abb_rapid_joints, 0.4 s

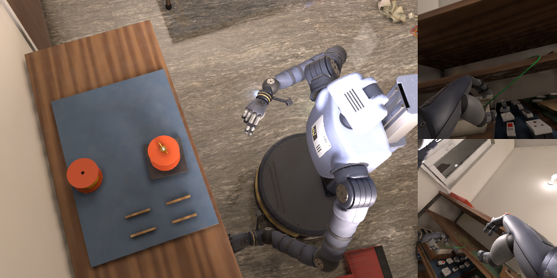R joints -41 34 6 131 132 -35 -101, 328 -144 690, 52 67 -53, 33 42 85, 43, tips 15 18 124, 24 76 125, 6 75 125, -10 40 66, -21 39 59. L joints 13 36 -69 71 -92 -66 167, 520 234 461, 86 -22 -46, -50 -32 -80, 37, tips 15 -21 125, 23 -73 126, 6 -73 125, -10 -40 66, -21 -39 60. Torso joints 454. Base. Camera 620 506 2355, -7 -36 -93, -99 15 1
T_ROB_R: MoveAbsJ [-41.1,34.2,6.1,131.4,131.7,-34.9,-101.4], vmax, fine, tool0;
T_ROB_R: g_MoveTo 42.6;
T_ROB_R: Set_thumb [15.1,18.0,124.2];
T_ROB_R: Set_index [23.7,75.8,125.4];
T_ROB_R: Set_middle [6.3,75.5,125.1];
T_ROB_R: Set_ring [-10.0,40.1,65.8];
T_ROB_R: Set_little [-21.5,39.3,59.2];
T_ROB_L: MoveAbsJ [13.4,35.7,-69.0,70.8,-92.0,-65.5,167.0], vmax, fine, tool0;
T_ROB_L: g_MoveTo 36.9;
T_ROB_L: Set_thumb [14.9,-20.8,124.6];
T_ROB_L: Set_index [23.4,-72.8,125.8];
T_ROB_L: Set_middle [5.9,-72.6,125.4];
T_ROB_L: Set_ring [-9.7,-39.8,66.0];
T_ROB_L: Set_little [-21.4,-39.3,60.0];
Set_torso [453.5];
Set_base [0.0,0.0,0.0];

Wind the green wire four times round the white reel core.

T_ROB_R: g_MoveTo 43.1;
T_ROB_R: Set_thumb [15.1,17.2,124.4];
T_ROB_R: Set_index [23.9,76.3,125.6];
T_ROB_R: Set_middle [6.3,75.4,125.1];
T_ROB_R: Set_ring [-10.0,40.1,65.6];
T_ROB_R: Set_little [-21.2,39.3,59.3];
T_ROB_L: MoveAbsJ [13.9,35.0,-69.0,69.6,-92.0,-65.2,167.4], vmax, fine, tool0;
T_ROB_L: g_MoveTo 31.2;
T_ROB_L: Set_thumb [14.9,-25.8,124.6];
T_ROB_L: Set_index [23.4,-66.8,125.8];
T_ROB_L: Set_middle [5.9,-68.6,125.5];
T_ROB_L: Set_ring [-9.8,-39.8,66.0];
T_ROB_L: Set_little [-21.3,-39.3,60.1];
